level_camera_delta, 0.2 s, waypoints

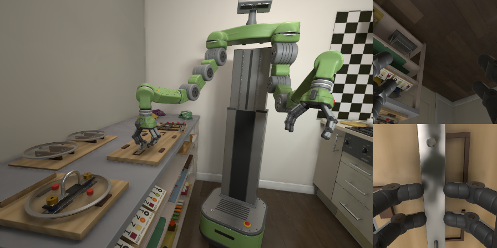R -185 297 827, 1 100 0, -97 1 23, 19, tips 18 -18 130, 18 17 130, -18 17 130, -18 -18 130. L 426 147 603, -27 94 -20, 60 0 -80, 96, tips 18 56 147, 18 -56 147, -18 -56 147, -18 56 147. Base. Camera 344, 1 22 98, 100 -3 0

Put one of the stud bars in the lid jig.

R491510503500493501485t500506496i500490495m500492496r500509495 L500500500500500500501t500500500i500499500m500499500r500501500 B500500500
